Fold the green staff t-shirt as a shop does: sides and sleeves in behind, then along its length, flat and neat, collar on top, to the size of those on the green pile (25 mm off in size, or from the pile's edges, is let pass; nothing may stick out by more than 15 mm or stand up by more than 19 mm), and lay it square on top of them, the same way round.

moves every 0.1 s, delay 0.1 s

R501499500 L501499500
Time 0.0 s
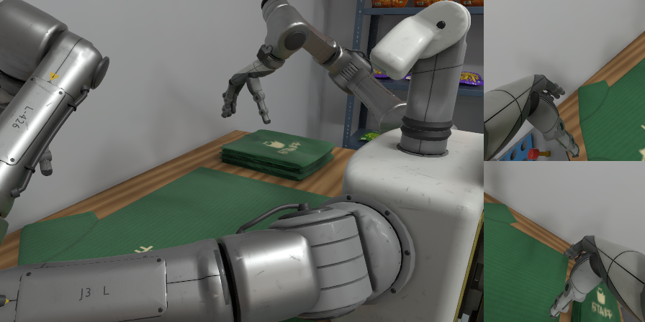C522 R501559478500600500422500563104t509490633i525612635m507613635r489613631e578538519 L410558399500600500578500437104t509510633i525388635m507387635r489387631e427565316

B495500502
B484499508
R503499498 L503498498 B468497516
B455496522
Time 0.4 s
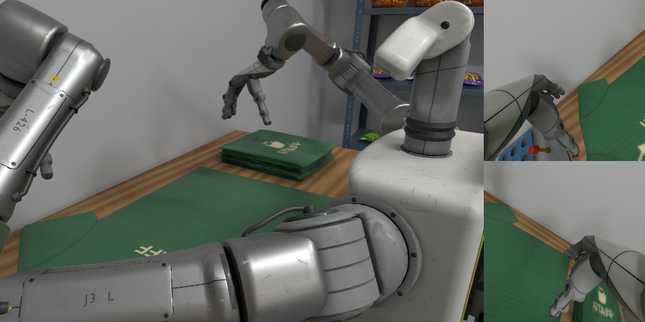C522 R502560475501600500421501561104t509490633i525612635m507613635r489613631e579538518 L412559395501600499579499438104t509510633i525388635m507387635r489387631e430565313

B446495526
B443495528
B446495527
B454496523
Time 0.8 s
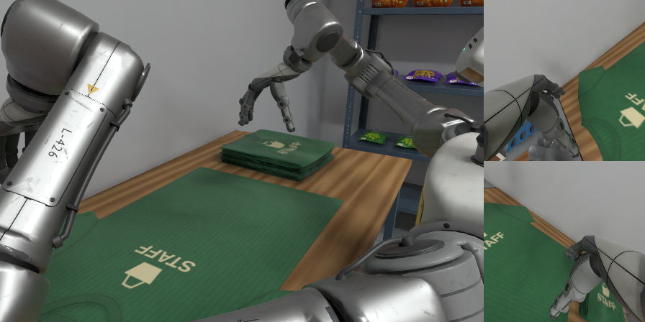C522 R515559456500600500417500555104t509490633i525612635m507613635r489613631e586538506 L430558369500600500583500445104t509510633i525388635m507387635r489387631e452565291

B466497517
B482499509
hold
hold
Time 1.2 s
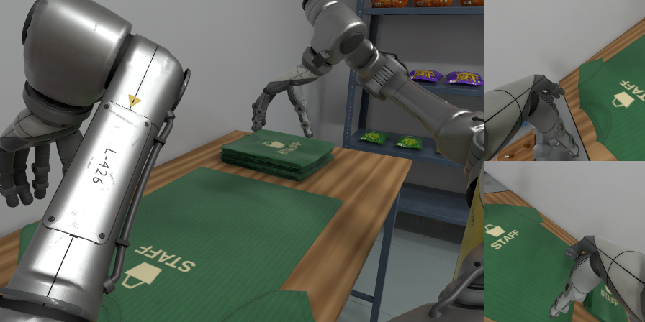C522 R521559447500600500415500552104t509490633i525612635m507613635r489613631e591538499 L440558356500600500585500448104t509510633i525388635m507387635r489387631e468565277

hold
hold
hold
hold
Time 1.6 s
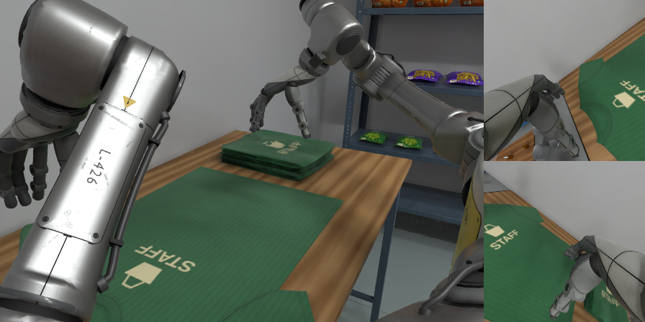C522 R520559447500600500415500552104t509490633i525612635m507613635r489613631e591538499 L440558357500600500585500448104t509510633i525388635m507387635r489387631e468565277

hold
hold
hold
hold
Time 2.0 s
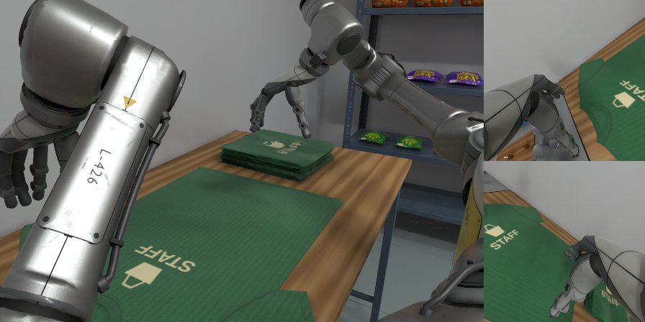C522 R520559447500600500415500552104t509490633i525612635m507613635r489613631e591538499 L439558357501600500585499448104t509510633i525388635m507387635r489387631e468565277

hold
R501500498498500500500
R502503494495501500500
R503505489490502501500e503505502
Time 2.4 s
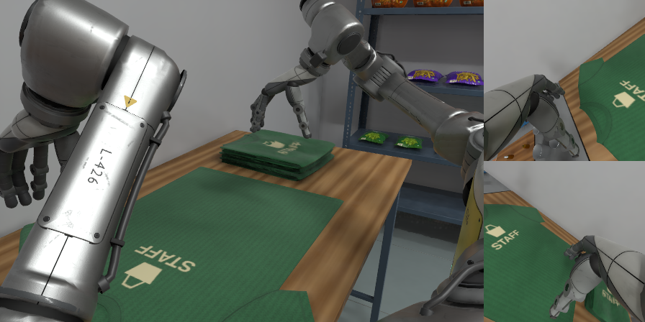C522 R520559446500600498415501552104t509490633i525612635m507613635r489613631e591538499 L440558357500600500585500448104t509510633i525388635m507387635r489387631e468565277

R504507483485503501500e506505503
R505507478480504500500e507507504
R507507473475506499500e508511505
R508505468469508498500e510514506
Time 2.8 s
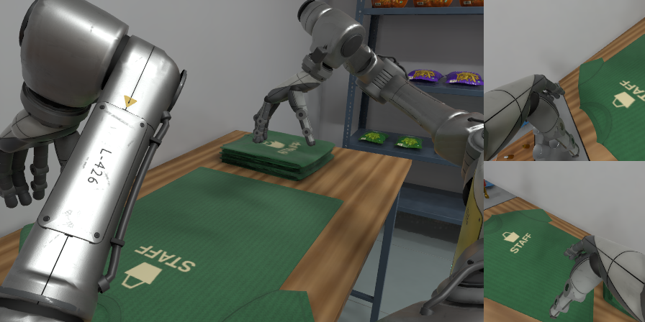C522 R522562438499597475417513555104t509490633i525612635m507613635r489613631e593540500 L440558357500600500585500448104t509510633i525388635m507387635r489387631e468565277

R510501464463511495500e512514506
R511494462458514492500e513515506
R512487461454518488500e516515507
R511478463449522484500e517517506
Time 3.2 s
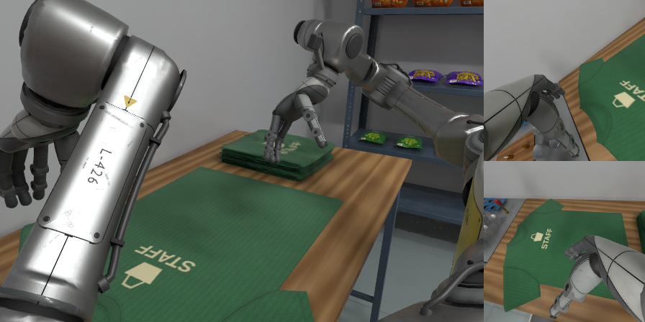C522 R525561420498571430430549552104t509490633i525612635m506613635r489613631e598545502 L440558357500600500585499448104t509510633i525388635m507387635r489387631e468565277

R508468469445525478500e518518506
R502459477441527472500e519518506
R495452488438528465500e517519505
R487450500437527459500e515517504
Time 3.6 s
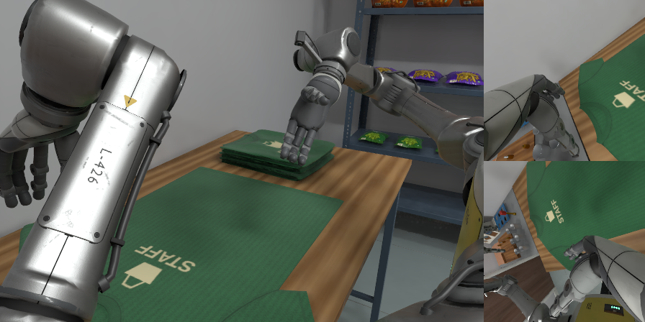C522 R526544407477505403469594512104t509490633i525612635m506613635r489613631e605550504 L440558357501600500585499448104t509510633i525388635m507387635r489387631e468565277

R479451513436526454500e512517503
R471456524437524451500e510514503
R464466534437521449500e506514502
R457476543438520449500e501513501
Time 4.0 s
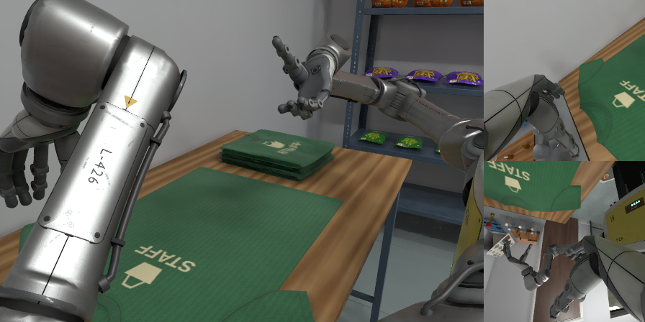C522 R514523415430462439521570432104t509490633i525612635m506613635r489613631e611555506 L440558357500600500585500448104t509510633i525388635m507387635r489387631e468565277

R450489552438521449500e500510501
R444501563440524450500e499504501
R443515574443529452500e498498500
R449525581448533457500e498493499
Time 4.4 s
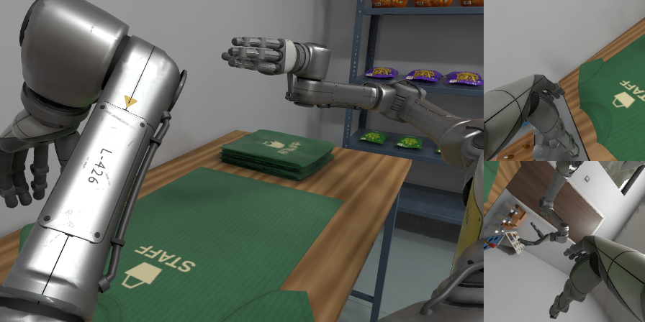C522 R491521441401498490510476403104t509490633i525612635m506613635r489613631e612556506 L440558357500600500585499448104t509510633i525388635m507387635r489387631e468565277

R460532583455535462500e499491499
R474538581461536465500e498488498
R489540576466536467500e498487498
R502539570470536470500e500486498
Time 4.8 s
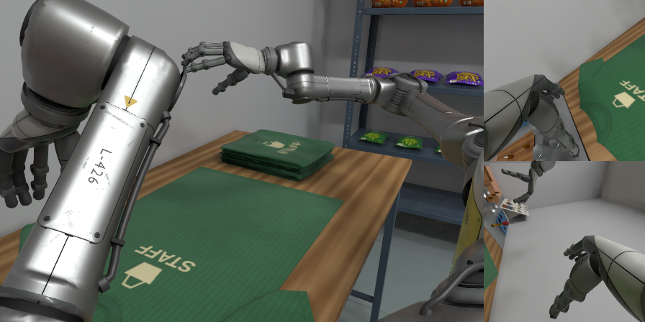C522 R476538476418554520445437445104t509490633i525612635m506613635r489613631e612551505 L440558357500600500585500448104t509510633i525388635m507387635r489387631e468565277

R513538560474534472500
R521536551476532474500
R527532542479529477500
R530529533482527479500
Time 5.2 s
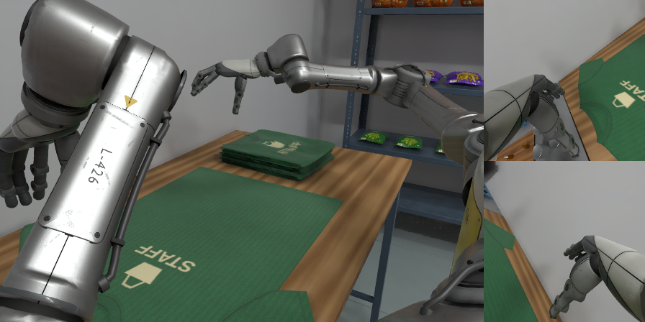C522 R483556500457588521410456502104t509490633i525612635m506613635r489613631e612545504 L440558357500600500585500448104t509510633i525388635m507387635r489387631e468565277

R531524525484524480500e498488497
R529520518486520482500e498488497
R527514513489517485500e498491498
R523511510491514488500e498493498
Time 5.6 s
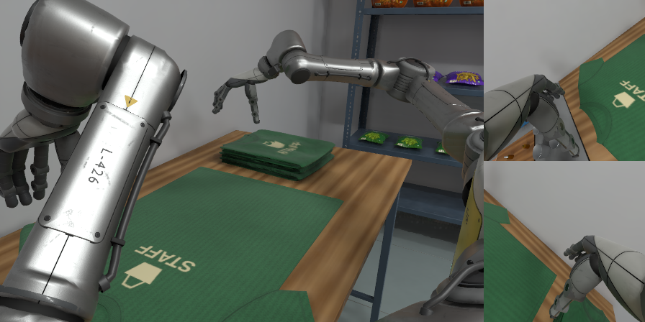C522 R496567509487599508409485538104t509490633i525612635m506613635r489613631e614541503 L440558357500600500585500448104t509510633i525388635m507387635r489387631e468565277

R519508507494511491500
R514504504496507493500
R508501501498504496500
hold
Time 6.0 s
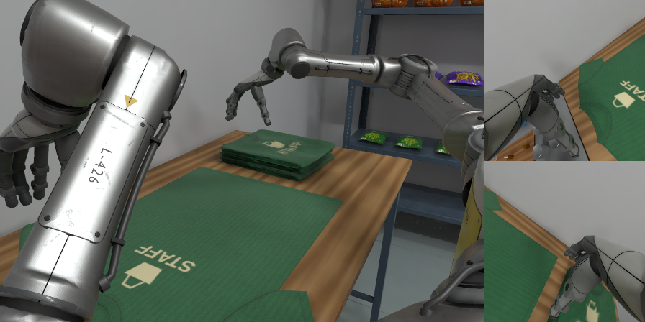C522 R504570511499600500414499551104t509490633i525612635m506613635r489613631e614538503 L440558357500600500585499448104t509510633i525388635m507387635r489387631e468565277

hold
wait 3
R502498499
hold
hold
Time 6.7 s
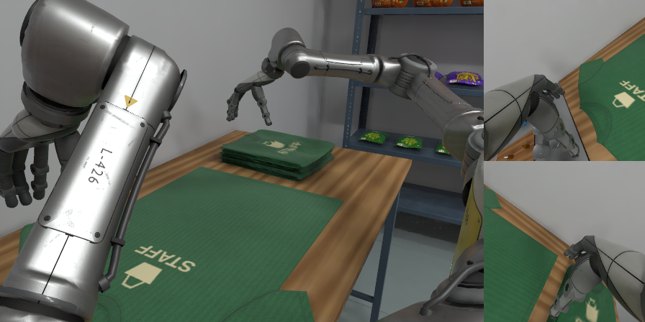C522 R504570511500600500415500552104t509490633i525612635m506613635r489613631e614538503 L440558357500600500585499448104t509510633i525388635m507387635r489387631e468565277

R501499499
hold
Rt500501500r500499500 L500500500t500499500r500501500
R499499500t500506501i500497501m500498500 L497501504i500501500m500501500e499498502
R496500502t500502500i500498500r500498500 L492503508t500498501i500502501m500502500r500502500e499495502
R494501504t500504501m500499500r500498500 L486506514t500496501m500501500r500502500e500489503
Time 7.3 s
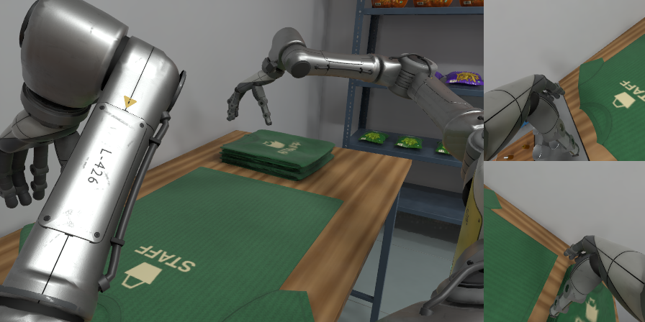C522 R504570511500600500415500552104t509492634i525612635m506612635r489612631e614538503 L439558358500600500585499448104t509509633i525388635m507388635r489388631e468565277

R492502505t500511502i500496501m500497500r500496500e493504500 L481509518t501496500i500503500m500502500e499488505
R490504506t500501500i500502499m500497500r500497500 L478511521t500497500i500504500m500504500r500504500e496497511
R489505506t500500499i500502498m500495500r500495500 L477512522t500499500i500505500m500505500r500505500
R489507506t500498499i500504498m500495500 L476516523m500505500r500505500
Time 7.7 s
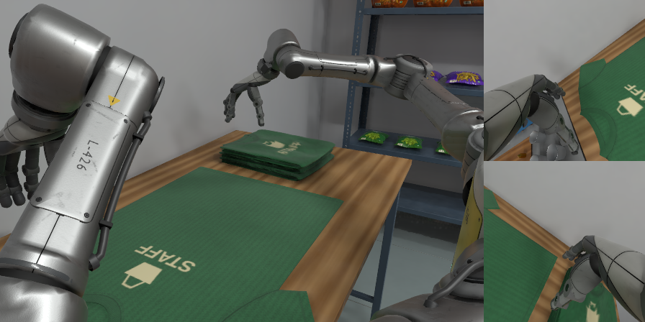C522 R501571513500600500414500552090t510500635i524604637m506609635r489609631e610539503 L431562365501600499585499448098t509506634i525392636m506391635r489390631e467561279

R490509506500500500500t500502499i501502498m500495500r500495500 L477517522t500498500i500504500m500505500r500505500
R491511505t501503500i501499498m500496500 L479518521t501495500i500503500m500505500
R491512505t500507501i500502499 L480519519t499500500m500501500r500505500
R491514504t501522500i499493501m500492500r500497500 L482520518t500485502i500511501m500507500
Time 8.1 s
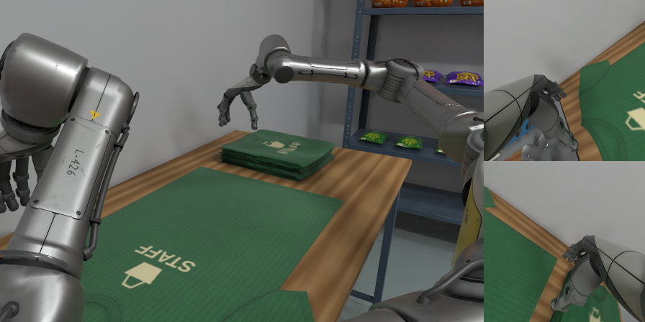C522 R496575516500600500414500552088t510500634i525604636m506603635r489603631e606541503 L422569374501600499585499448088t510502635i525398636m506397635r489397631e465565288

R492515505t500502500i500499500m500497500r500497500 L483521517t500500499i500503500m500503500
R492516505t500498499i500496499m500496500r500495500 L484522515t500498498i500503499m500505500r500503500
R492517504t499495499i501496499m500496500r500495500 L485523513t500501498i500501499m500504500r500505500
R493518504i500499500m500499500 L487523512t501494499i500503500m500505500r500505500
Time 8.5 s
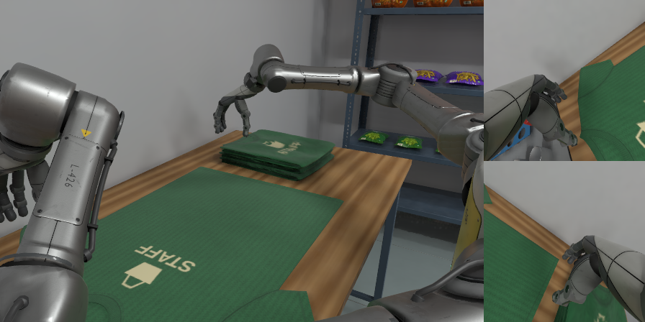C522 R492581519500600500414500552076t511507634i525601636m506598635r489599631e603544503 L414578382501600499585499448079t511498635i525403636m506402635r489401631e463569295

R494519504t501512500i500497501m500496500r500496500 L488523510t500491501i500507501m500504500r500506500
R494519503t500501500i500499500m500498500r500498500 L490524509t501478499i499515499m500508499r500504500
R494520503t500502500i500496499m500495500r500496500 L491525507t500499500i500502500m500502500
R495521503t500501500i500494499m500495500r500495500 L493526505t500502499i500499499m500503500r500503500
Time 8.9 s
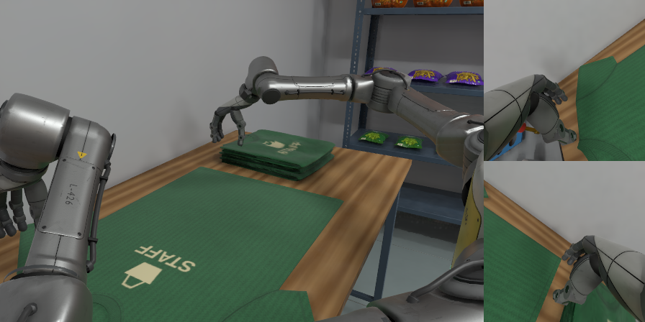C522 R489590520500600500414500552066t512513634i525597636m506594635r489594631e600549503 L408588386501600500585499448060t512486635i524412636m506409635r489408631e463574299

R495522503t501504500i500491500m500495500r500495500e492511500 L494526504t499503500i501499500m500503501r500505500
R495525502t501504500i500495500m500495500r500495500e492512500 L494528503t500494500i500504500m500501500
R496528502t501504500i500495500m500495500r500495500e494514500 L495530503t501483498i500509499m500503499r500505500
R497530502i500495500r500496500e495516500 L497530502t500499500i500502500m500503500r500502500
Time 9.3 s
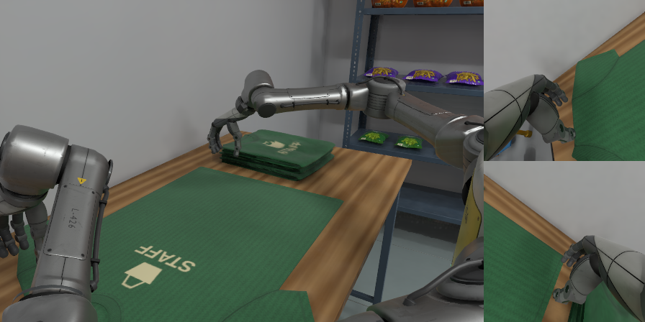C522 R486599522500600500414500552057t513515634i525588636m506588635r489589631e598553503 L405600389501600500585499448055t513485634i525414635m506412635r489413631e464580300

R498527501t500506500r500496500e494514499 L498526501t500501500i500501500m500505500r500503500
R499520500t501519497i499489499m500495499 L499518500t499500500i500501500m500500501e502511500
R500513500t500501500i500498500m500498500 L500513500t500491499i500505500m500500499e501505501
R500504500 Lt499500500i500500501m500501500
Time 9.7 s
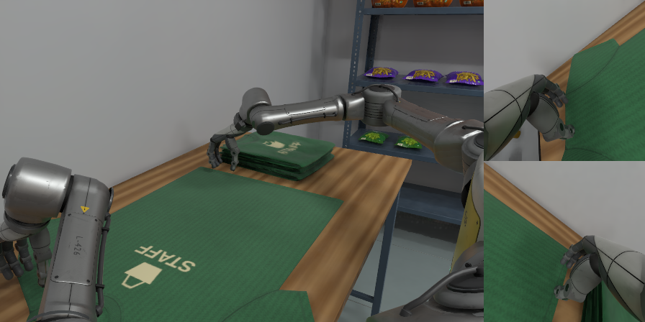C522 R485611523500600500414500552043t514524634i524582635m506583635r489583631e596558503 L404611389501600499585499448047t514480634i525418635m506416635r489416631e465586300

L502503499t499504500
Li500497500
hold
R501499499
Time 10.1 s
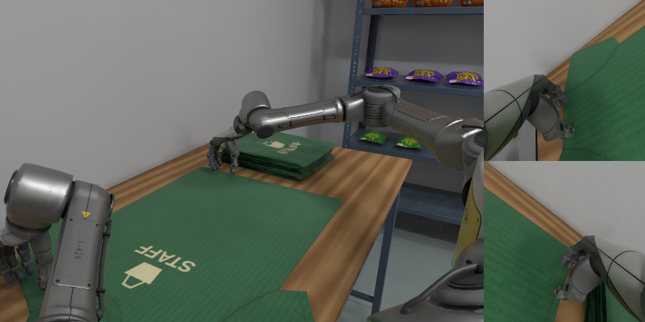C522 R485613523500600500414500552046t513520634i525582636m506582635r489583631e596558503 L404613390500600500585499448046t514480634i525418636m506417635r489417631e465586300

hold
L501498499
L501497498
hold
hold
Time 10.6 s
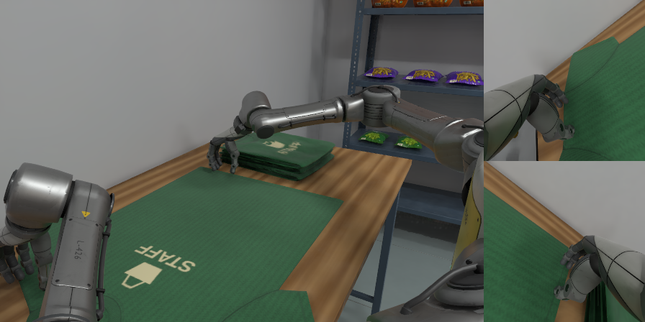C522 R485613523500600500414500552047t513519634i525582636m506582635r489583631e596558503 L404612389500600500585500448047t513481634i525417635m506417635r489417631e465586300

hold
L501500500
R501501499 L501501500
R501502499 L501503499
R500504499 L501505499
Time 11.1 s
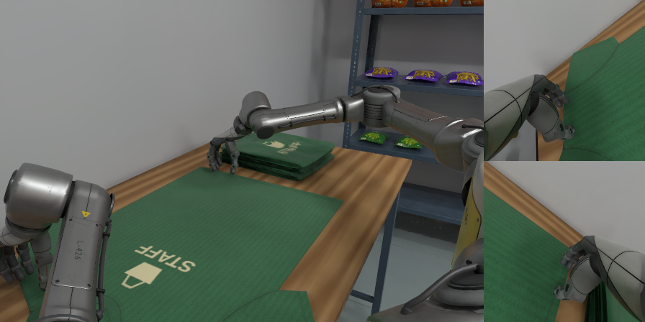C522 R485613523500600500414500552047t513519634i525582636m506582635r489583631e596558503 L404613389500600500585500448047t513481634i525417635m506417635r489417631e465586300

R500504499 L500506500
R501505499 L500506500
R501505500 L501505500
R501505499 L501504499
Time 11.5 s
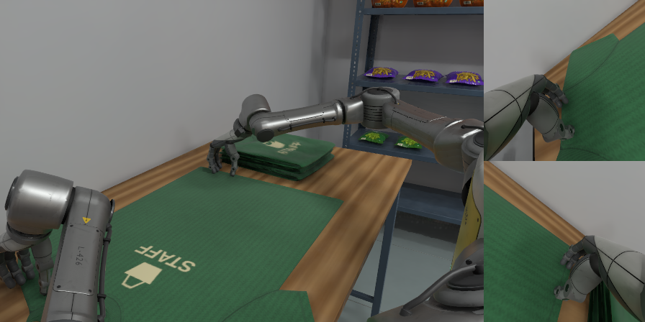C522 R485615523500600500414500552047t513519634i525582636m506582635r489583631e596559504 L404616389501600500585499448047t513481634i525417635m506417635r489417631e465587300

R501503499 L501503499
R501502499 L501502499
Rm500501500
L500502500500500500500
Rt500499500 Lt500501501
hold
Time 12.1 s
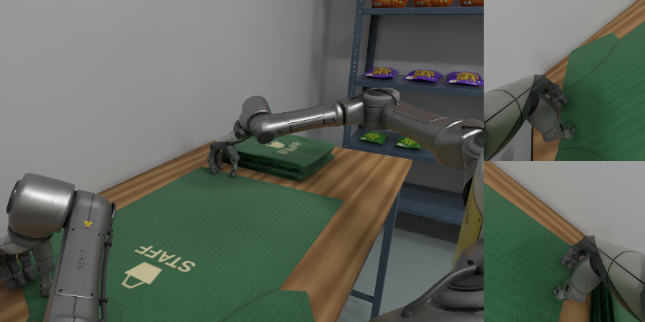C522 R485616523500600500415500552047t513519634i525582636m506582635r489583631e596560504 L404616390500600500585500448047t513481634i525418635m506417635r489417631e465588299

Rt500501500i500499499m500499500r500498500 Lt500499500i500501500m500502500r500502500
R501502499500500500500t500504499i500497499r500496500 L501502499500500500500t500495499i500502500m500501500r500505500
R501502499501500501500t501514498i500492499m500497500r500495500 L501502499501500501500t501484497i500508499m500504499r500506500
Rt502526494i499486498m500493499 Lt502471493i499516497m500508498
Rt503536488i498480495m500489497r500497500 L501502499500500501500t503464488i498521495m500511497r500503500
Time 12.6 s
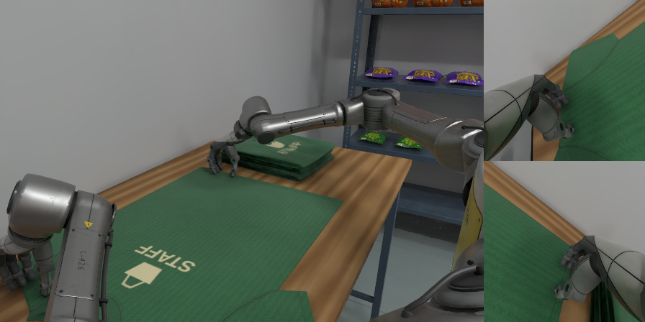C522 R485616523499600501415499552041t514523633i525579635m506581635r489579631e596560504 L404616390499600501585501448040t514476633i525420635m506419635r489421631e466589299

Rt502524492i499485496m500490498r500495500 Lt501478493i499514497m500509499r500504500
Rt499505499i500494499m500495500r500493500 Lt498497500i500505500r500507500
Rt497493504i500500501r500493500 Lt497506504i500501501m500502501r500507500
Rt497491504i500501501m500500501r500496500 Lt497507504i500500501m500500501r500504500
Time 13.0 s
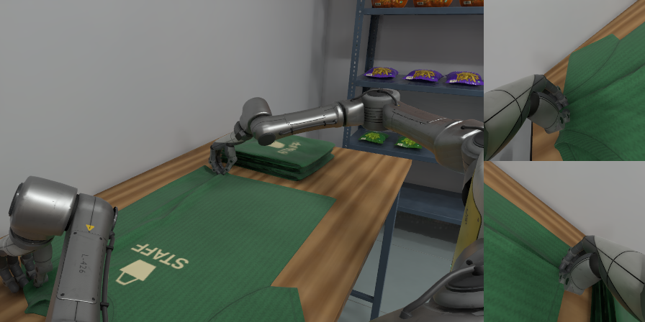C522 R485617523499600501415498552001t519550627i524564632m506570633r489573631e597561504 L404617389498600501585502448002t519451627i524434633m506430633r489427631e466589299

Rt496487505i501506502m500503502r500502500 Lt497512504i500495501m500497501r500498500
Rt496482505i501510503m500506502r500506500 Lt497517504i501490502m500494502r500493500
Rt497483504i501511503m500507502r500507500 Lt497517503i501489502m500493501r500493500
Rt497485502i501509501m500506501 Lt497516502i501491502m500495501
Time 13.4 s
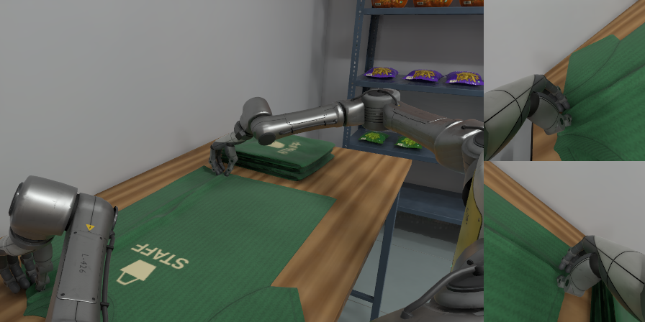C522 R485616523499600501415498552017t516537632i524569634m506572634r489573631e597561504 L404617389498600501585502448016t517462632i524431634m506428634r489427631e466589299

Rt498489501i500507500m500504501 Lt498513501i501494501
Rt498491501i500505500 Lt498511501
Rt499492501 Lt498509501
Rt500500501i500497500m500498500r500498500 Lt500501501i500501500r500503500
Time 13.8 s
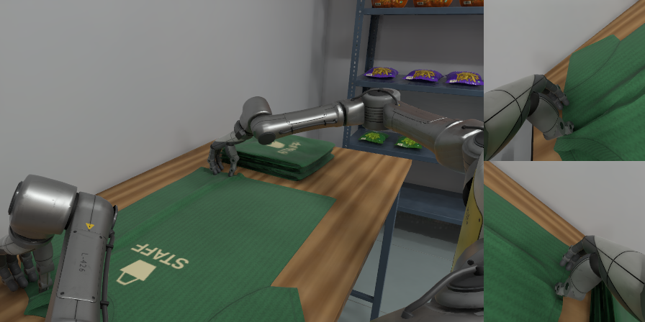C522 R485616523499600501415498552037t514525634i525578635m506577635r489577631e596561504 L404616389498600501585502448035t514475633i525423636m506423635r489423631e466589299

Rt501510498i500495499r500496500 Lt501490499i499506499m500503499r500506500
Rt502521495i499490498m500495498 Lt502480495i499512497m500506498
Rt503529491i499486497m500492498r500497500 Lt503472492i498516496m500508498
Rt502526490i499486496m500491497r500497500 Lt502475491i499515496m500508498r500502500
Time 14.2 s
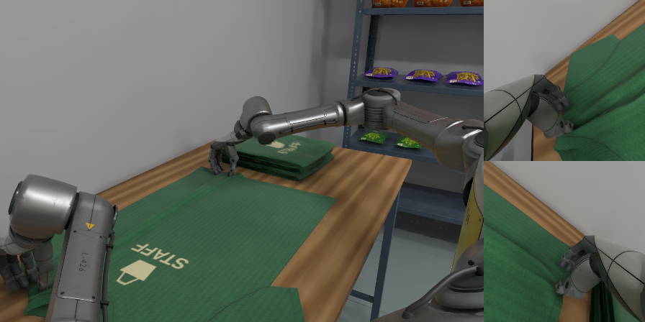C522 R485616523499600501415499552025t516533633i524573634m506575635r489574631e596561504 L404616389499600501585502448023t516467633i525429634m506426634r489428631e466589299

Rt500514495m500493499r500496500 Lt500487496i499509498m500506499r500503500
Rt498502500i500496499m500497500r500496500 Lt498498500i500504499m500503500r500505500
Rt498496503i500499501m500500502r500496500 Lt498502502i500502500m500501501r500505500
Rt497495503m500500501r500498500 Lt498504502i500501500r500503500
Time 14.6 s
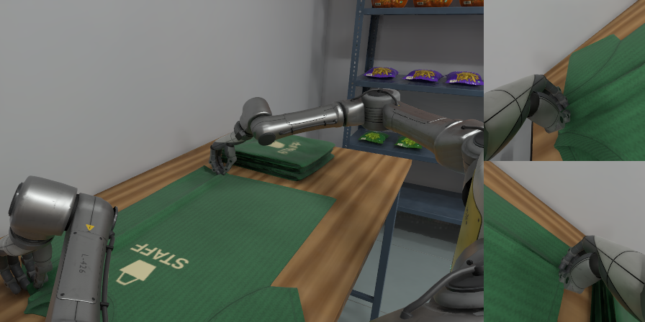C522 R485617523499600501415498552000t519551628i524565633m506567633r489569631e597561504 L404617389498600501585502448001t519452629i524436633m506433633r489432631e466589299

Rt497490504i500502501m500502501r500501500 Lt498508503i500498501m500499501r500499500
Rt497487504i501503501m500502501 Lt498511503i501496502m500498501r500497500
Rt497487504i501504502m500502502 Lt498511503i501495502m500498501r500496500
Rt499493503i500501502m500500502r500499500 Lt499506502i501498502m500501501r499500500
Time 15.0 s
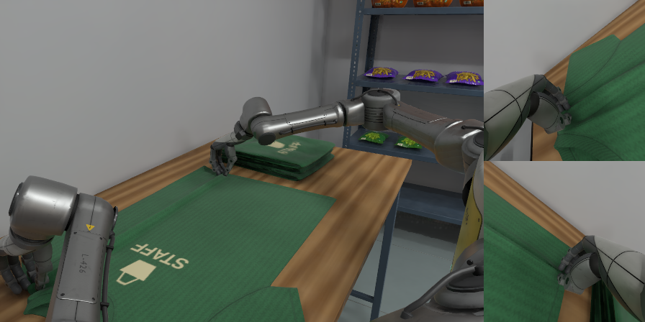C522 R485617523499600501415498552009t517542632i524566634m506567634r489569631e597561504 L404617389498600501585502448009t517459632i524436634m506433634r489433631e466589299

Rt500501500i500501500m500501500r500496500 Lt500498500i500499500m500501500r500504500
Rt501511497i499495498m500498499r500495500 Lt501489497i499504498m500503499r500505500
Rt501514496i499493498m500497499r500495500 Lt501485496i499507498m500504499r500504500
Rt501518494i499490497m500495499 Lt502480493i499511497m500505498
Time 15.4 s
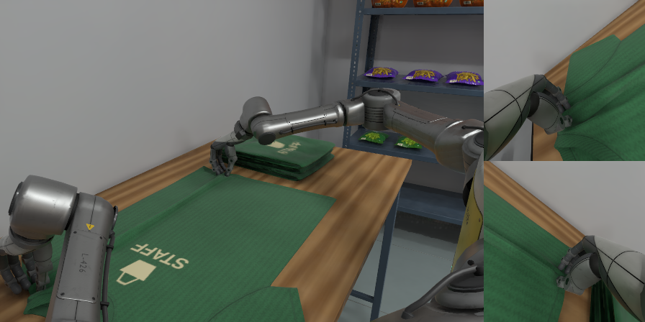C522 R485616523499600501415498552010t517540633i524566634m506567634r489565631e597561504 L404617389498600501585502448009t517460633i524435634m506433635r489435631e466589299

Rt502521491i499488496m500493498 Lt501480491i499512496m500506498
Rt502524487i498485494m500492497 Lt502477488i498515494m500508497r500502500
Rt502522488r500499500 Lt502478489
Rt502521488i498484493m500493497r500498500 Lt502475486i497517493m499508497r500502500
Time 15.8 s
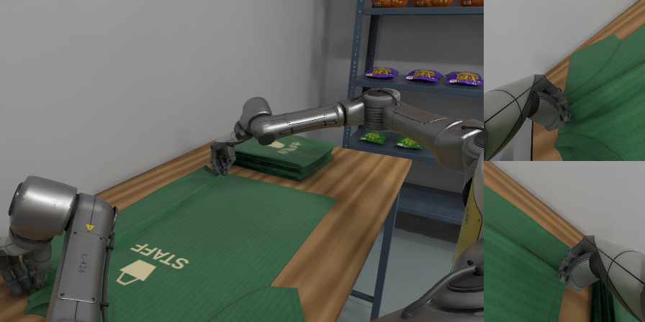C522 R485616523499600501415498552000t519553629i524561634m506562633r489563631e597561504 L404617389498600501585502448000t518452631i525438634m506437634r489437631e466589299

Rt501517490 Lt503474486i497518493r500502500
Rt501518490i498483493 Lt503474486m500508497
Rt501518490m500498500r500499500 Lt503473485i498519492
Rt501518490i496482493 Lt503473485r500501500
